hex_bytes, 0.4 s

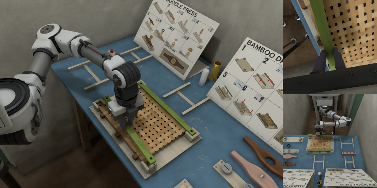R -10 654 496, 2 100 -3, 84 0 54, 21. Base. Camera 739, 5 71 70, 100 -7 0

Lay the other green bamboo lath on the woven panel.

86379589B7F87F7723FFF800800800
